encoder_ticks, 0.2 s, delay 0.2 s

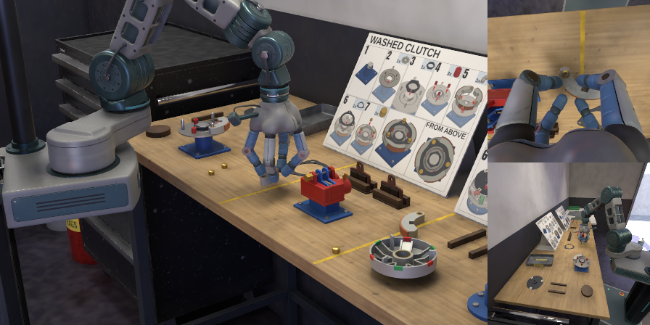R joints -46 86 22 110 0 48 -98, 459 -114 52, 0 0 -100, 53 85 0, 39, tips 0 -28 155, 32 0 157, 0 30 156, -17 0 151. Torso joints 588. Base. Camera 26 -1599 654, 22 91 -35, 97 -25 -5
1519,3025,2300,3299,2050,2592,936,39,0,-28,155,32,0,157,0,30,156,-17,0,151,588,0,0,2048

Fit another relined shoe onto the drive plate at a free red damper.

1514,3016,2230,3295,2050,2667,905,24,0,-21,153,15,0,150,0,16,150,-17,0,151,588,0,0,2048
